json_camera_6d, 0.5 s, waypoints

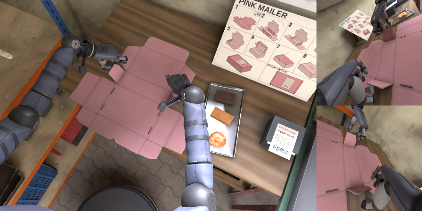R 62 -55 1008, 3 29 96, -39 -88 28, 24, tips 17 21 105, 16 76 107, 6 44 74, -10 40 66, -22 39 60. L -182 -169 1068, 15 34 93, -97 25 6, 23, tips 18 -22 104, 16 -75 108, 6 -43 75, -10 -40 66, -21 -39 60. Base. Camera 981, -6 -37 -93
{"right": {"position": [0.062, -0.055, 1.008], "rotation": [-0.921, 0.378, -0.091, -0.388, -0.878, 0.281], "gripper": 0.024, "thumb": [0.017, 0.021, 0.105], "index": [0.016, 0.076, 0.107], "middle": [0.006, 0.044, 0.074], "ring": [-0.010, 0.040, 0.066], "little": [-0.022, 0.039, 0.060]}, "left": {"position": [-0.182, -0.169, 1.068], "rotation": [0.212, 0.905, -0.369, -0.966, 0.251, 0.060], "gripper": 0.023, "thumb": [0.018, -0.022, 0.104], "index": [0.016, -0.075, 0.108], "middle": [0.006, -0.043, 0.075], "ring": [-0.010, -0.040, 0.066], "little": [-0.021, -0.039, 0.060]}, "base": [0.000, 0.000, 0.000]}

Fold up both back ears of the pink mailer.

{"right": {"position": [0.017, -0.077, 1.022], "rotation": [-0.925, 0.369, -0.094, -0.380, -0.879, 0.287], "gripper": 0.024, "thumb": [0.020, 0.019, 0.106], "index": [0.016, 0.076, 0.108], "middle": [0.006, 0.043, 0.075], "ring": [-0.010, 0.040, 0.066], "little": [-0.021, 0.039, 0.059]}, "left": {"position": [-0.137, -0.148, 1.060], "rotation": [0.222, 0.899, -0.377, -0.964, 0.260, 0.051], "gripper": 0.026, "thumb": [0.020, -0.018, 0.107], "index": [0.016, -0.076, 0.108], "middle": [0.006, -0.044, 0.074], "ring": [-0.010, -0.040, 0.065], "little": [-0.021, -0.039, 0.060]}, "base": [0.000, 0.000, 0.001]}
